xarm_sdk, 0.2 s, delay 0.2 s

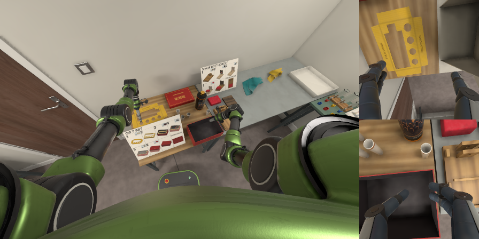R 543 -365 917, 33 8 -94, 22 -98 0, 40, tips 0 -29 146, 12 28 146, -12 28 146. L 642 228 1009, 0 0 -100, -100 0 0, 126, tips 0 75 145, 12 -74 147, -12 -74 147. Base. Camera 100 -9 1823, 47 -6 -88, -13 -99 0
right.set_servo_cartesian([542.7, -364.5, 916.8, -180.0, -20.0, 12.8])
right.set_gripper_position(266)
right.move_thumb(0.0, -28.9, 145.8)
right.move_index(11.5, 27.8, 146.5)
right.move_middle(-11.5, 27.7, 146.5)
left.set_servo_cartesian([642.1, 227.5, 1008.7, 179.8, 0.0, -90.0])
left.set_gripper_position(850)
left.move_thumb(0.0, 75.2, 145.4)
left.move_index(11.5, -74.1, 146.5)
left.move_middle(-11.5, -74.1, 146.5)
base.move(0.0, 0.0, 0.0)

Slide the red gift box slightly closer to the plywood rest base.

right.set_servo_cartesian([517.2, -411.3, 913.8, -179.7, -20.2, 13.2])
right.set_gripper_position(269)
right.move_thumb(0.0, -29.1, 145.9)
right.move_index(11.5, 28.1, 146.6)
right.move_middle(-11.5, 28.1, 146.6)
left.set_servo_cartesian([642.0, 227.3, 1008.8, 179.9, 0.0, -90.0])
